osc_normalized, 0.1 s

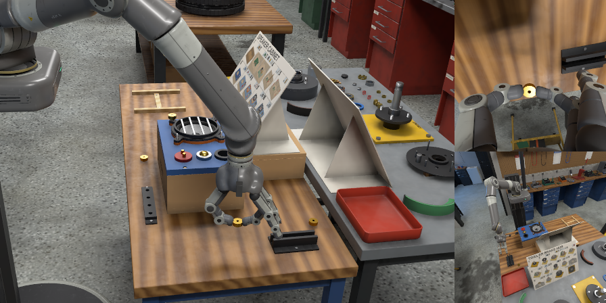R 605 -296 890, 3 0 -100, 98 -20 3, 19, tips 0 -24 157, 30 98 176, 0 19 159, -30 98 176. Base. Camera 356 -1405 1694, 17 87 -47, 99 -16 5

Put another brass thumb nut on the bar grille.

[-0.046, 0.126, 0.109, 0.001, 0.000, 0.212, 0.94, 0.000, 0.000, 0.000, 0.000, 0.000, 0.000, 0.000, 0.000, 0.000, 0.000, 0.000, 0.000, 0.000, 0.000, 0.000]
